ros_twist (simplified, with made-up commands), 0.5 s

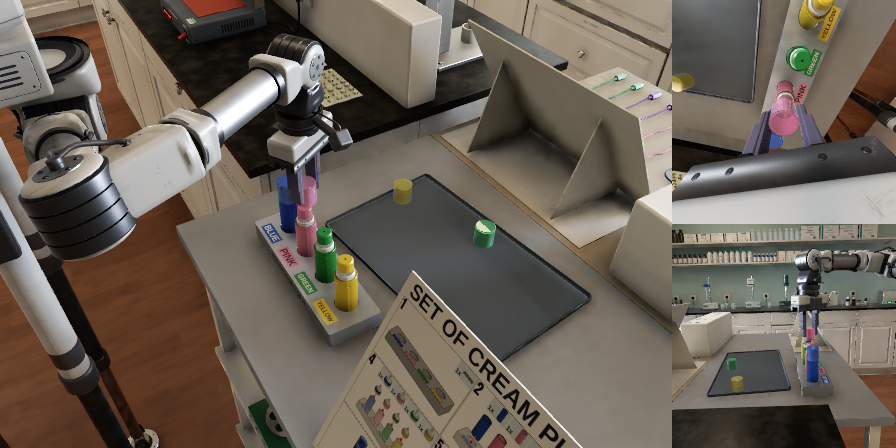R 542 -185 1031, 0 0 -100, -86 -50 0, 35. Base. Camera 226 -892 1654, 34 66 -67, 87 -49 -3

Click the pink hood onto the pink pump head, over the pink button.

twist: {linear: {x: 0.000, y: 0.003, z: -0.031}, angular: {x: 0.00, y: 0.00, z: 0.00}}
gripper: {position: 0.025}
cmd_vel: {linear: {x: 0.000, y: 0.000}, angular: {z: 0.000}}
